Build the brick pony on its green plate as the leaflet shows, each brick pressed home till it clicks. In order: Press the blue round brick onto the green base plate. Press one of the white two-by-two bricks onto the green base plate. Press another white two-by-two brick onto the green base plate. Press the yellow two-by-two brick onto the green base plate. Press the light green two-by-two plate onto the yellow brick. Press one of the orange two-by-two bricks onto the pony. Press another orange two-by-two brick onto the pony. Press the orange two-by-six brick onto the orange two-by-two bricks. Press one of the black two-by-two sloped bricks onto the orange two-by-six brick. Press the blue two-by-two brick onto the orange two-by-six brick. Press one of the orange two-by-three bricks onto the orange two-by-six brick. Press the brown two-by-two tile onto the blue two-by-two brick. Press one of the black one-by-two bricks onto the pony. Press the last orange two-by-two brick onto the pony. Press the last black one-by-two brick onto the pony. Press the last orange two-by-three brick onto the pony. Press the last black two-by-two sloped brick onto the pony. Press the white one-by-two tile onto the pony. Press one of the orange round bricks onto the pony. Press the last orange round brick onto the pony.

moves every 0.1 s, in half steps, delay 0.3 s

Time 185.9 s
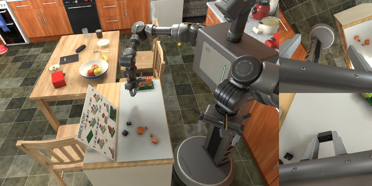C544 R474746506499600499558501581031e492649554 L560656349500600500415500552110e612584314

R548474581500462500500
R548472584500462500500
R548476584502462499500
R547478582502462499500
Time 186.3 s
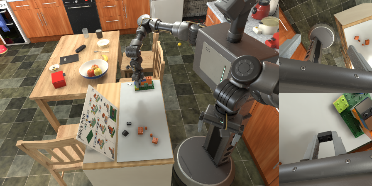C544 R482741521500600500537500593031e503645571 L560656349500600500415500552110e612584314

R544488575500466500500
R536500561500472500500
R524516542500478500500
R512528523502486499500
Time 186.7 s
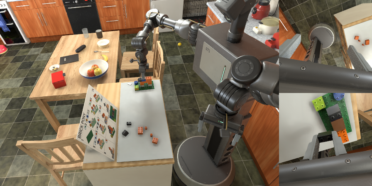C544 R493735540500600500508500600031e518642587 L560656349500600500415500552110e612584314

R504528509
R500520500500498500500
hold
R500502500
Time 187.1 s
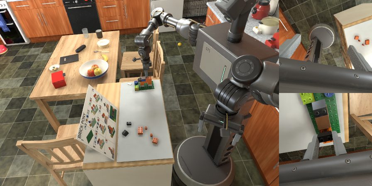C544 R498738548500600500495500600031e527643594 L561656349500600500415500552110e612584314

hold
hold
hold
R500504500
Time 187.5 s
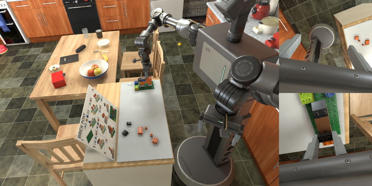C544 R498741548500600500494500600031e527644594 L560656349500600500415500552110e612584314

R502508499
R502510499
R500508500
R500510500
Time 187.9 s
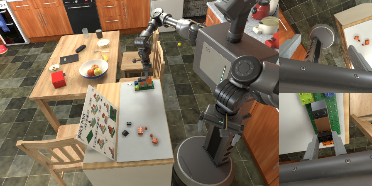C544 R498741548500600500494500600031e527644594 L560656349500600500415500552110e612584314

R500512500
R500512500
R500512500
hold
